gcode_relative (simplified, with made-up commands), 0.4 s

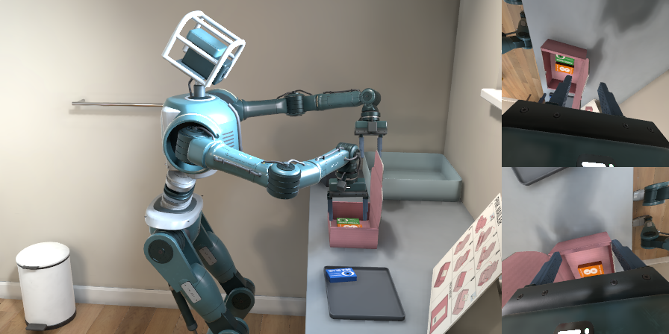R 517 -123 915, 6 1 -100, -100 3 -6, 94. L 610 179 1031, 2 -37 -93, 100 5 1, 50. Base. Camera 389 -1756 1599, -10 95 -31, 99 11 0

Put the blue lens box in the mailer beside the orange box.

T1 G91 G1 X-1.3 Y-105.2 Z3.7 A0.5 B1.1 C-17.1 S100.6
